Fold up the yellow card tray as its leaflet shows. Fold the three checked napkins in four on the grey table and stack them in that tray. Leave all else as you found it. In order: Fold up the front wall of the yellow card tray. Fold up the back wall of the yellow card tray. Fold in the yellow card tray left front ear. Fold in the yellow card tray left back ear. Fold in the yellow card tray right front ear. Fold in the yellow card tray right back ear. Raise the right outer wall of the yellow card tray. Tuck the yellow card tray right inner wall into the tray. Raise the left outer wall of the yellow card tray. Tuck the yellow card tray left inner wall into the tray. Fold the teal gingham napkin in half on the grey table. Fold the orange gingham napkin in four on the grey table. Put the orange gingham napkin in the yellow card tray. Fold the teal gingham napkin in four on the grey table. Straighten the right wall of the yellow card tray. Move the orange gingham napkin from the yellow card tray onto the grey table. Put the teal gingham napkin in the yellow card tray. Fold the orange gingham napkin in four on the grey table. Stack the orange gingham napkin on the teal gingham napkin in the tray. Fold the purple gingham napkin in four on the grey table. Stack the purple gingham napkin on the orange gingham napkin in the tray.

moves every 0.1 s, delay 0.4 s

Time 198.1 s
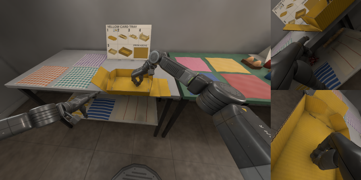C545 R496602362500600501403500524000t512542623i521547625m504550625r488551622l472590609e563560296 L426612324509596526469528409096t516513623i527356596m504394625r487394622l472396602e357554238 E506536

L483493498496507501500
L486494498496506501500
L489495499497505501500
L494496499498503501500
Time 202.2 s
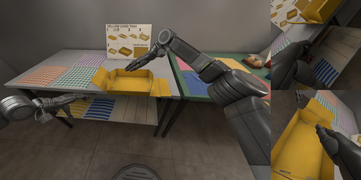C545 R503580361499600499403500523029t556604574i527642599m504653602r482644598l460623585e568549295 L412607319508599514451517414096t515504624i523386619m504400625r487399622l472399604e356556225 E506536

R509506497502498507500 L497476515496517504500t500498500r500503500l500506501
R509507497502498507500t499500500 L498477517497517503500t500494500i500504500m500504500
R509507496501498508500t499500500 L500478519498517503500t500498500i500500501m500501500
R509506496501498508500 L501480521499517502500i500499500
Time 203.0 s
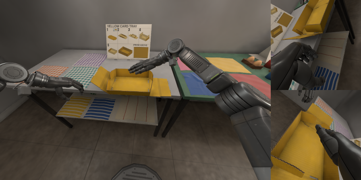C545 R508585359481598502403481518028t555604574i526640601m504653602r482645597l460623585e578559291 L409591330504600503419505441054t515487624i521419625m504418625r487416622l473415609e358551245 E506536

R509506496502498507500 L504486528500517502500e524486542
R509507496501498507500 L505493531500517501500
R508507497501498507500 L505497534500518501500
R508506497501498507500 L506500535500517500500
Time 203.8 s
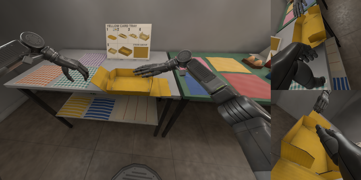C545 R514591357462592504408462511028t555604574i526640601m504653602r482645597l460623585e585570286 L411580352500600500401500486057t515489624i521417625m504417625r487416622l473415609e375541277 E506536

L501499505
hold
hold
hold
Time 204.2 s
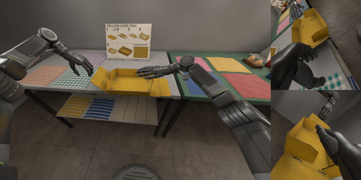C545 R516593356454589504411454508028t555604574i526640601m504653602r482645597l460623585e586574284 L413581364500600500400500506057t515489624i521417625m504417625r487416622l473415609e393541294 E506536

hold
hold
L502498497
L502498496
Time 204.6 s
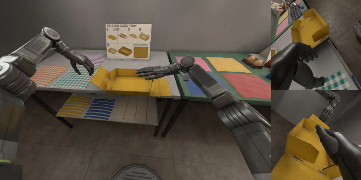C545 R516593355454589504412453507028t555604574i526641601m504653602r482645597l460623585e586575284 L413581366500600500400500509057t515489624i521417625m504417625r487416622l473415609e398541297 E506536

hold
hold
hold
R499503501497500501500
R496507502493500501500
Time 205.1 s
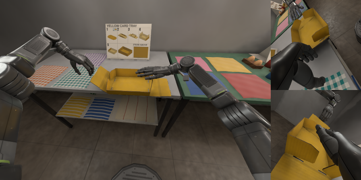C545 R516593355454589504412454507028t555604574i526641601m504653602r482645597l460623585e586575284 L413581366500600500400500509057t515489624i521417625m504417625r487416622l473415609e397541296 E506536

R493509503491500501500i500499500
R493509503492500501500i501503496
R496505501495500500500
R499501499498500500500
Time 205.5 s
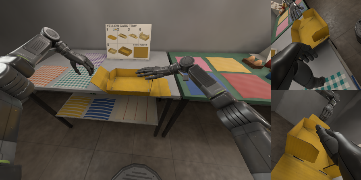C545 R516594356453588502412453509028t555604574i526641601m504653602r482645597l460623585e585575284 L413581366500600500400500509057t515489624i521417625m504417625r487416622l473415609e396541296 E506536

hold
Ri500503496
Ri500499500
R501500499i500503496
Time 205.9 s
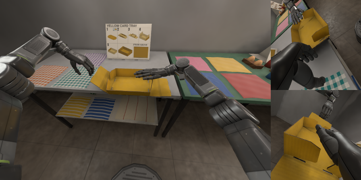C545 R513598357453588493412454513028t555604574i527640601m504653602r482645597l460623585e579575287 L413581366500600500400500509057t515489624i521417625m504417625r487416622l473415609e397541296 E506536

R501502499
R501503499
R501503498e499498500
R501503498i500499500
R501503499i500503496
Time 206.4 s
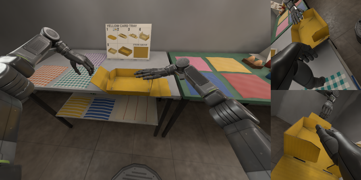C545 R513598357452588493412454513028t555604574i526639603m504653602r482645597l460623585e579575287 L413581366500600500400500509057t515489624i521417625m504417625r487416622l473415609e396541296 E506536

R501504499
R500503499
R501503498
R501503498
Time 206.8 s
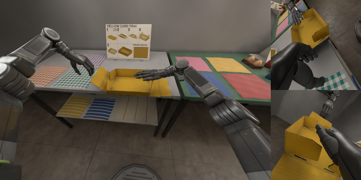C545 R513600357453588493412454513028t555604574i526640601m504653602r482645597l460623585e580575287 L413581366500600500400500509057t515489624i521417625m504417625r487416622l473415609e397541296 E506536

R501503499i500499500
R501503499t501500500i501503496
R500504499i501503496
R500504498t499501500
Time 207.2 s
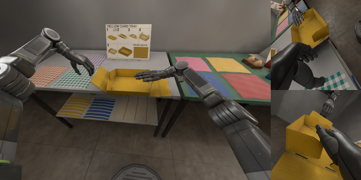C545 R513601357452588493412454513029t555604574i526641600m504653602r482645597l460623585e579576287 L413581366500600500400500509057t515489624i521417625m504417625r487416622l473415609e397541296 E506536

R500505498t499500500
R501506498
R501506499t501500500
R500507499t499500500
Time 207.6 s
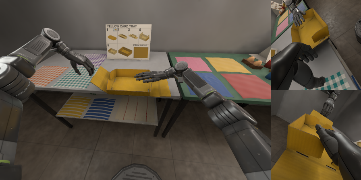C545 R513603357452588493412453513028t556604574i526640601m504653602r482645597l460623585e579577287 L413581366500600500400500509057t515489624i521417625m504417625r487416622l473415609e397541296 E506536

R500498499
hold
Rt501500500
Rt501500500
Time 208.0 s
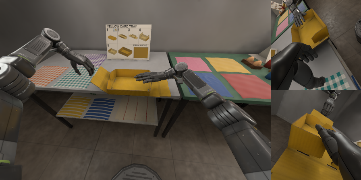C545 R513604357452588494412453513028t556604574i527640601m504653602r482645597l460623585e579577287 L413581366500600501400500509057t515489624i521417625m504417625r487416622l473415609e397542297 E506536

Rt499500500
Rt501500500
R500500499t501500500
R500501498
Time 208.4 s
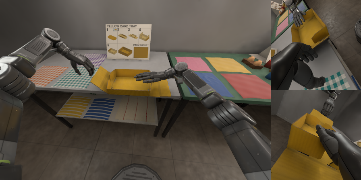C545 R513604357453588493412454513028t555604574i527640601m504653602r482645597l460623585e579577286 L413581366500600500400500509057t515489624i521417625m504417625r487416622l473415609e397542296 E506536

R500502498
R501502498
R500503499t501499500
R500504499
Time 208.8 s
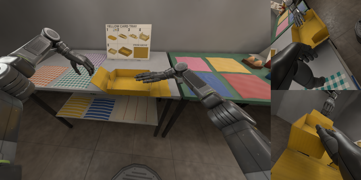C545 R513604357452588493412454513028t556604574i527640601m504653602r482645597l460623585e578577287 L413581366500600500400500509057t515489624i521417625m504417625r487416622l473415609e397541296 E506536

R500504498t501500500
Rt500500501
hold
R500504498t501499500
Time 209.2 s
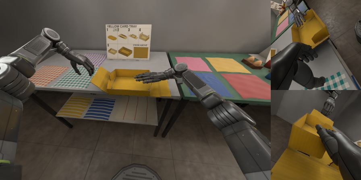C545 R513604357452588493412453513028t555604574i527640601m504653602r482645597l460623585e578577287 L413581366500600500400500509057t515489624i521417625m504417625r487416622l473415609e397542296 E506536

Rt502499500
hold
hold
hold
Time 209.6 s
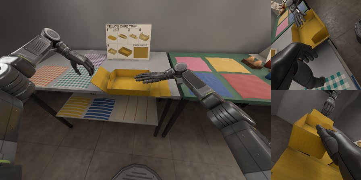C545 R513605357452588494412453513028t555604575i527640601m504653602r482645597l460623585e578578287 L413581366500600500400500509057t515489624i521417625m504417625r487416622l473415609e397542297 E506536

R500504498t503499500
R500505497
R500506496
R500506495
R499506495
R500506495
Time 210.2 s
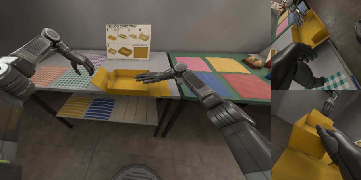C545 R513605357452588494413453513028t556604574i527641601m504653602r482645597l460623585e578578287 L413581366500600500400500509057t515489624i521417625m504417625r487416622l473415609e397542297 E506536

R500505495
R501504496
R500505496t501499501
R500505496
